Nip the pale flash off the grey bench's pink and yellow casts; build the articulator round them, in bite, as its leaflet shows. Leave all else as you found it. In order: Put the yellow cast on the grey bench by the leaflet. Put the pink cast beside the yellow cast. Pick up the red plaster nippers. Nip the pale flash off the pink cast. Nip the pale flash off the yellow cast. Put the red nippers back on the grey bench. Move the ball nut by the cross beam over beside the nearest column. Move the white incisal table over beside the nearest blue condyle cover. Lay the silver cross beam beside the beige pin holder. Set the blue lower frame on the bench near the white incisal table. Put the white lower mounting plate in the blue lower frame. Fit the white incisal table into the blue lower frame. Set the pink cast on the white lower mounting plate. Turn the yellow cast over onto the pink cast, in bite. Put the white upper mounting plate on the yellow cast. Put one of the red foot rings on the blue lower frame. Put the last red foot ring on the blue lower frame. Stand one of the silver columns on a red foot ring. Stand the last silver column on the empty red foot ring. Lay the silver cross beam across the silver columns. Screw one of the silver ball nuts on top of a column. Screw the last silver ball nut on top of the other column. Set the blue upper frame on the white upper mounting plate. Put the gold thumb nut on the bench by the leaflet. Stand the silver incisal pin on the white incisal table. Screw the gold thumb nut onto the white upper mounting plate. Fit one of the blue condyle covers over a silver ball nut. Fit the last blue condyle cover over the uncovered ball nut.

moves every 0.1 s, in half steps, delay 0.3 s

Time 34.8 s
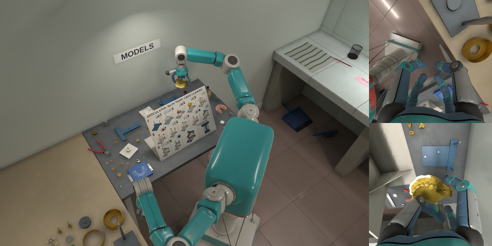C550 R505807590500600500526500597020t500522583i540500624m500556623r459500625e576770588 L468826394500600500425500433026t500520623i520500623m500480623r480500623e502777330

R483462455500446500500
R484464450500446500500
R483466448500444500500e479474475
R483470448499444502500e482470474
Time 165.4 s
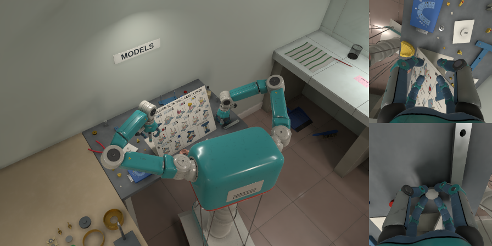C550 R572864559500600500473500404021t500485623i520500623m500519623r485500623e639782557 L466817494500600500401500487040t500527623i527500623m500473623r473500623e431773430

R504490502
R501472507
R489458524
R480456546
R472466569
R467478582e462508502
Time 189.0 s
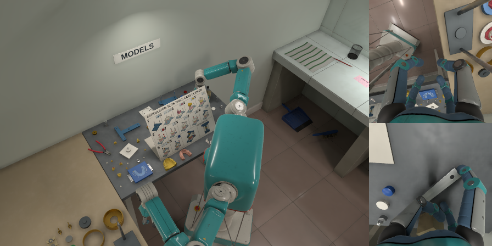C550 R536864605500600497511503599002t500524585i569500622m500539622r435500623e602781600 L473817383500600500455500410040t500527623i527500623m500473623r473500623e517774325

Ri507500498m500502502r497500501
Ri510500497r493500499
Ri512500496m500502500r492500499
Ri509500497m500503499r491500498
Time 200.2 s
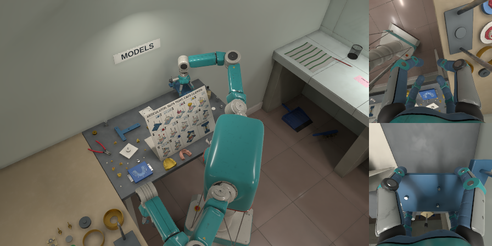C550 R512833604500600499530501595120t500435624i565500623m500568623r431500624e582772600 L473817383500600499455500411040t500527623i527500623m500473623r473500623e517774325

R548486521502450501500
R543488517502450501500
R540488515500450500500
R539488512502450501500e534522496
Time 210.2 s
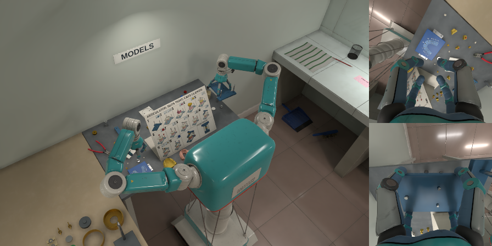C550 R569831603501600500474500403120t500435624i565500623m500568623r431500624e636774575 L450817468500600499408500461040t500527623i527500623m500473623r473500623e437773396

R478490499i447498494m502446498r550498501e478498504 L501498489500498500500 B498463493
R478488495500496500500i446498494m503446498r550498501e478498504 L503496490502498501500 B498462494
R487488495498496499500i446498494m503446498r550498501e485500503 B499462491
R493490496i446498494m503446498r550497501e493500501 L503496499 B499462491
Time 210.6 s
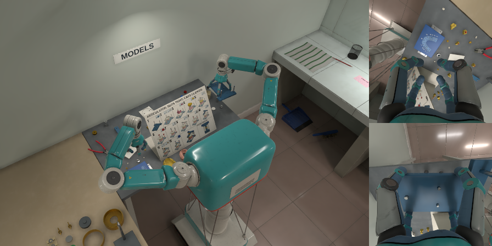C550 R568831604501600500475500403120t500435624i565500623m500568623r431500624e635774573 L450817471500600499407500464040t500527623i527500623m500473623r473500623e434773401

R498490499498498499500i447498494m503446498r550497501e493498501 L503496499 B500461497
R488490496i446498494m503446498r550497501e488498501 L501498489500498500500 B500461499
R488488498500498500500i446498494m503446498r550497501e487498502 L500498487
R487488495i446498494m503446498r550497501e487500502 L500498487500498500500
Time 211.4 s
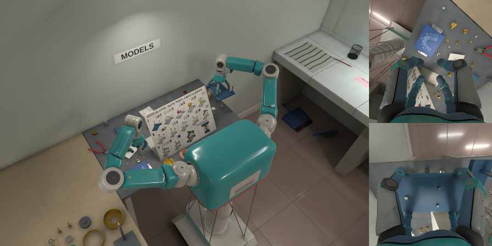C550 R566830603501600500476500403120t500435624i565500623m500569623r431500624e632774573 L451817471500600500407500464040t500527623i527500623m500473623r473500623e434773401

Ri446498494m503446498r550497501
Ri446498494m503446498r550497501
Ri446498494m503445498r550497501
Ri446498494m503445498r550497501
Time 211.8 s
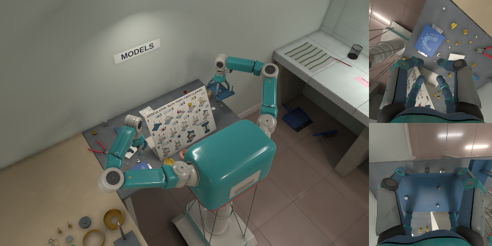C550 R566831603501600500477500403120t500435624i565500623m500568623r431500624e632774573 L451817471500600500407500464040t500527623i527500623m500473623r473500623e434773401

Ri446498494m503445498r550497501 B500500500
R505494487i446498494m503445497r549497501
R512502474i446497494m503445497r549497501
R517514457i446497494m503445497r549497501
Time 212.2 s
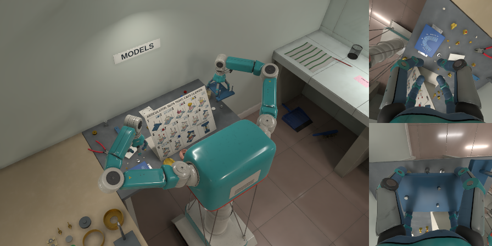C550 R566831603501600500477500403120t500435624i565500623m500568623r431500624e632774573 L451817471500600500407500464040t500527623i527500623m500473623r473500623e434773401

R523522444i446497494m503445497r549497501
R527530433i446497494m503445497r549497501 L501498498
R529536425500500500500i446497494m503445497r549497501
R528540422i446497494m503445497r549497501e535504489
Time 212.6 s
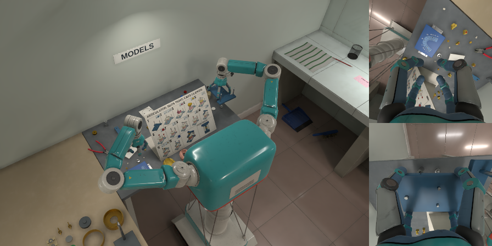C550 R568835597501600500477500403120t500435624i565500623m500568623r431500624e635774572 L451817471500600500407500464040t500527623i527500623m500473623r473500623e434773401

R528540422i446497494m503445497r549497501e528502490
R529544425499498497500i446497494m503445497r549497501e523508494
R528548427i446497494m503445497r549497501e517514498
R523548440i446497494m503445497r549497501e511516501
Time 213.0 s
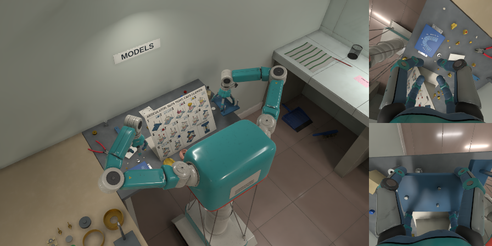C550 R574845581500600501477501403120t500435624i565500623m500568623r431500624e644776570 L451817471500600500407500464040t500527623i527500623m500473623r473500623e434773401

R517546457i446497493m503445497r549497501e504520505
R509540475i446497493m503445497r549497501e494514506
R505532491i446497493m503445497r549497501
R501516498500500500500i446497493m503445497r549497501
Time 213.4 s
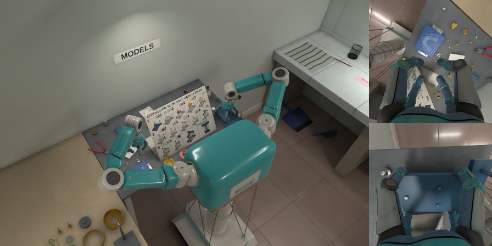C550 R580857567501600501478501402120t500435624i565500623m500568623r431500624e648779570 L451817471500600500407500464040t500527623i527500623m500473623r473500623e434773401

R501506498i446497493m503445497r549497501
Ri446497493m503445497r549497501
R501500498i446497493m503445497r549497501
Ri446497493m503445497r549497501
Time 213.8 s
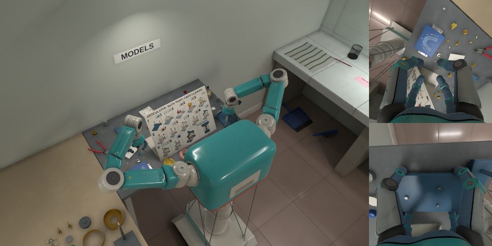C550 R581864565500600501478501402120t500435624i565500623m500569623r431500624e647782571 L451817471500600500407500464040t500527623i527500623m500473623r473500623e434773401

Ri446497493m503445497r549497501
Rt500521502i455498498m502456501r539497504
Rt500496500i504500500m500506499r492500497 L501496498
R499500497t500500502i503500501r490500496
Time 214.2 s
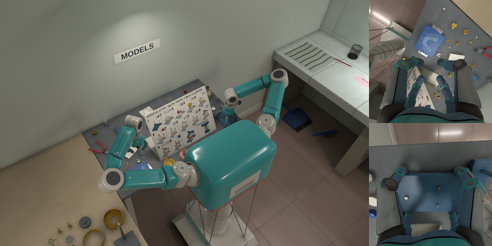C550 R581864565500600501478501403120t500435624i565500623m500568623r431500624e648782571 L451817471500600500407500464040t500527623i527500623m500473623r473500623e434773401

Rt500504503m500507498r489500495
Rt500505502i502500500m500507497r490500495
Rt500501501i504500500m500508497r498500499
R501506498500500500500t500497499i506500498m500502499r504500502 L501498498
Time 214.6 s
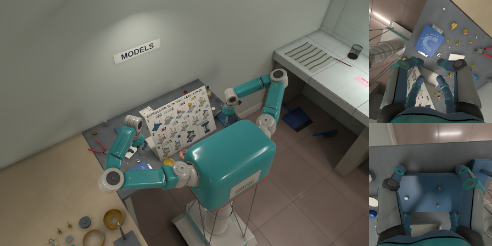C550 R581864565501600501478501403126t500432624i568500623m500573622r424500622e647782571 L451817471500600500407500464040t500527623i527500623m500473623r473500623e434773401

Rt500494498i507500498m500498501r506500503
Rt500490495i504500498
Rt500487494m500496502r503500502
Rt500488494m500494502r505500503
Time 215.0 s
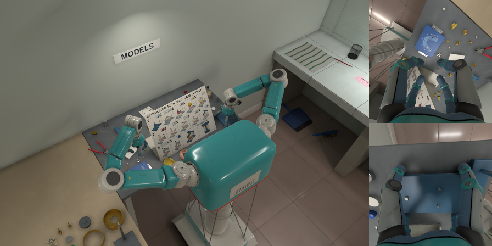C550 R580864565501600502477502403126t500431625i573500623m500580620r421500620e647782571 L451817471500600500407500464040t500527623i527500623m500473623r473500623e434773401

Rt500494497i499500500m500492503r508500504
Rt500502501m500491503r510500504
Rt500509505i494500502m500494502r506500502 Lt500502500i501500500m500499500r499500500
R502488501t500520505i486500502m500487502r514500501 L494502503500504500500t500510500i510500500m500490500r491500500
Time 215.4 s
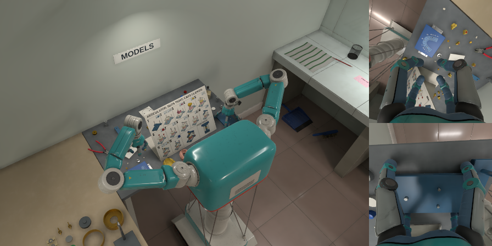C550 R580865565500600501478501403126t500417618i576500621m500577621r423500621e647783571 L451817471500600500407500464040t500527623i527500623m500473623r473500623e434773401

R501472503t500519503i485500501m500485501r515500501 L483510511500512500500t500518500i518500500m500482500r482500500
R492458519501502498500i493500501m500498501r500500501 L469518520500520500500t500524500i525500500m500476500r476500500
R482446542500504500500t500507503i487500504m500487504r512500504 L457526525500528500500t500523500i524500500m500476500r476500500
R491434550500508500500t500503502i489500502m500488502r513500502 L447534531500534500500r483500499
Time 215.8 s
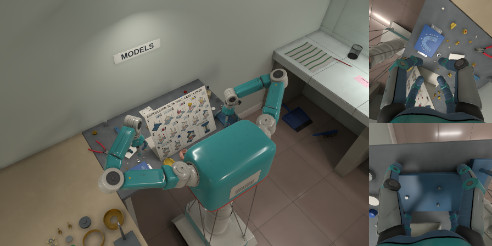C550 R580863565500600501478501403125t500431623i568500623m500569623r430500623e647782571 L450818472500600500406500466051t500532623i531500623m500468623r469500624e434773401

R509420543499514502500t500502502i489500502m500486502r515500502 L442540537500538500500
R532414522499516502500t500497498i502500498m500502498r496500498 L441540538502540501500
R552418496500516500500t500504498i497500498m500498498r500500498 L439538538502540501500
R559434475500514500500t500508498i495500498m500495498r504500498 L439538538500540500500
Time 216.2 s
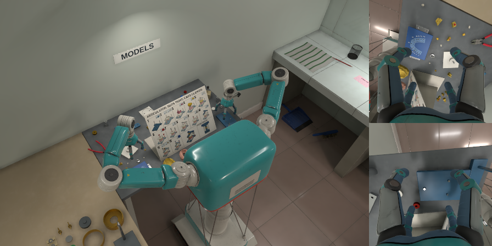C550 R578851574501600501473501404104t500440625i556500625m500557625r442500625e647779570 L440825478500600499401500488101t500558624i556500624m500443624r444500624e432776405

R554456463500514500500t500511499i491500499m500491499 L439540538500540500500
R541474461500510500500t500511500i489500500m500489500r509500499 L444536536502536501500
R530486466500508500500t500509500i488500500m500488500r511500500 L452530531502532501500
R520494476t500506500i488500500m500488500r511500500 L463522523501526503500
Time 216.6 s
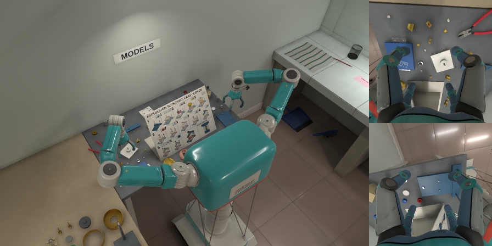C550 R589836572500600500462500408094t500445623i551500623m500552623r445500624e659774562 L426834487501600500402501518103t500559624i558500623m500442624r441500623e429780413

R510496485t500505500i488500500m500488500r512500500 L474516515501518503500e499502520
Rt500505500i488500500m500488500r512500500 L484510509500512500500e500500513
R502498496t500511500i495500500m500489500r512500500 L492504507
Rt500512500i494500500m500494500r512500500 L496500503500502500500
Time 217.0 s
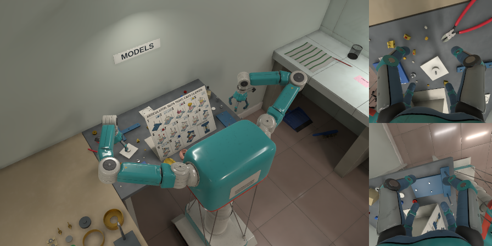C550 R595833566500600501457500410070t500455623i538500623m500539623r456500623e667773556 L416841493500600500408500539103t500559624i558500623m500442624r441500623e427785421

R501498498500502500500t500512500m500496500r506500500
Rt500506500r505500500 L501496498
Rt500503499i496500499m500496499r505500499 L501498498
Rt500501500i499500500m500499500r502500500
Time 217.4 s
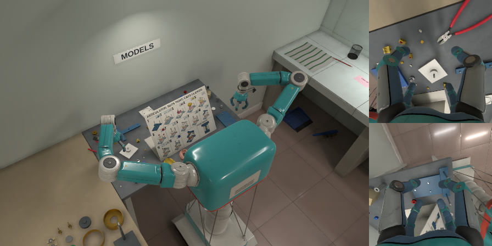C550 R595833566500600500457500410048t500467623i529500623m500529623r470500624e667773556 L414842495500600500410500543103t500559624i558500623m500442624r441500623e427785423

Rt500502500 B500500496
B500500486
B499500472
R504498497 L503496499 B499499459
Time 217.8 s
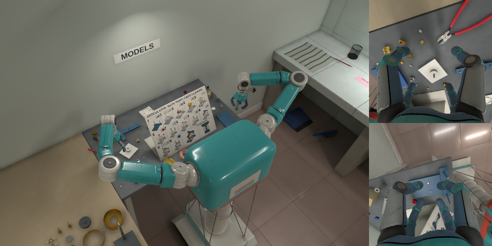C550 R595833566500600500456500410041t500472623i526500623m500526623r474500623e667773556 L414842495500600500410500543103t500559624i558500623m500442624r441500623e427785423

R505498498 L502496501 B499498448
B499497439
L501498503500502500500 B498496431
B498493427
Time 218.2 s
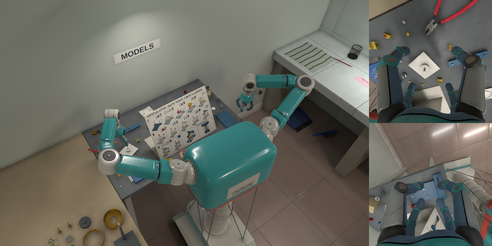C550 R605833562500600501449501414040t500473623i526500623m500526623r473500623e674773548 L418842508500600500414500551103t500559624i558500623m500442624r441500623e425785433

L502498501 B498491425
B499489424
B499487427
B500485433
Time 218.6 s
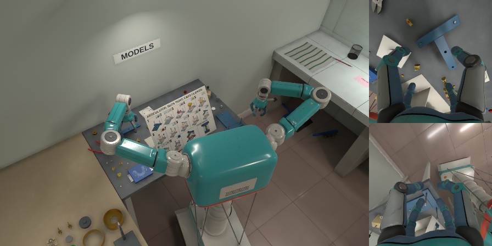C550 R627833549500600501430500428040t500473623i526500623m500526623r473500623e693773517 L434842539500600500428500570103t500559624i558500623m500442624r441500623e423785467

B501482440
L500498500 B502481450
B502479464
L497498496 B502478479
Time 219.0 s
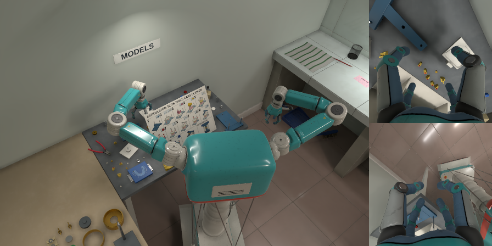C550 R642833536500600501419500442040t500473623i526500623m500526623r473500623e700773497 L450842560500600500442500581103t500559624i558500623m500442624r441500623e426785488

L497498496 B502477492
hold
R499496497
hold
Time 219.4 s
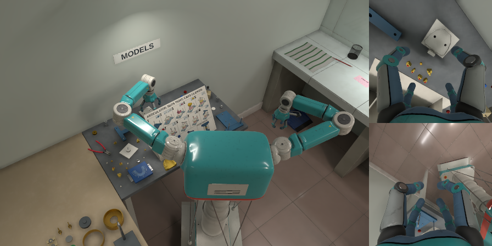C550 R649833529500600500414500450040t500473623i526500623m500526623r473500623e704773481 L460842571500600500450500586103t500559624i558500623m500442624r441500623e430785504

L498498499
hold
hold
hold
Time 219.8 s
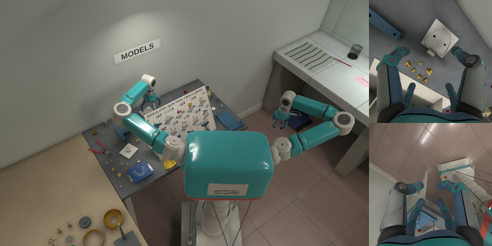C550 R649833529500600500414500450040t500473623i526500623m500526623r473500623e704773481 L460842571500600500450500586103t500559624i558500623m500442624r441500623e430785505

L496506507500494500500 B500500500
L491516516500490500500
L490522522500486500500
L488524526500484500500
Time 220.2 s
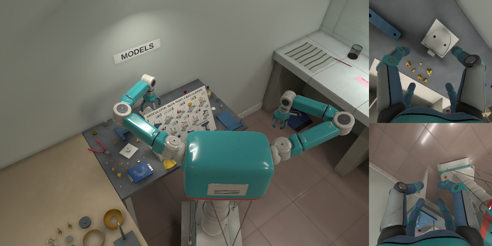C550 R649833529500600500414500450040t500473623i526500623m500526623r473500623e704773481 L460842571500600500449500586104t500559624i558500623m500442624r441500623e430785505

L490522522500486500500
L492514514502490501500
L496506507502494501500
L498502504500496500500
